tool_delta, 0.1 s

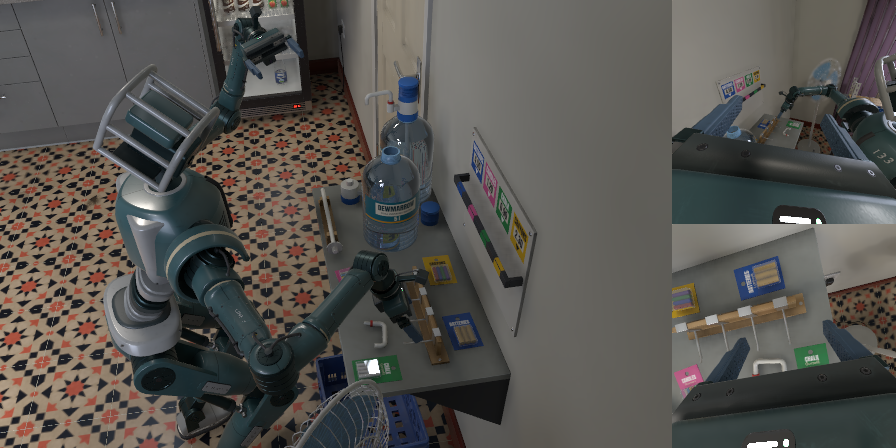R 116 1142 994, 44 90 6, 13 0 -99, 103. L -182 744 1514, 48 7 -88, -86 22 -45, 110. Base. Camera 1264, -3 65 76, 100 5 0

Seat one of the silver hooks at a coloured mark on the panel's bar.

R502499528500500500464 L500500500
